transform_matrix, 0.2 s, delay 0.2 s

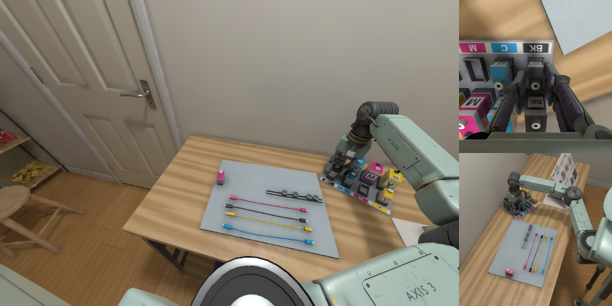R 768 -251 55, 0 0 -100, 37 93 0, 32. Base. Head 19 43. Camera 235 27 524, 69 24 -68, 33 -95 0
matrix: -0.929 0.371 0.000 0.768 0.371 0.929 0.002 -0.251 0.001 0.002 -1.000 0.055; gripper: 0.032
base: 0.000 0.000 0.000
head: 0.332 0.749

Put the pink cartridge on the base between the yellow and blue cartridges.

matrix: -0.929 0.371 0.000 0.768 0.371 0.929 0.001 -0.251 0.000 0.001 -1.000 0.086
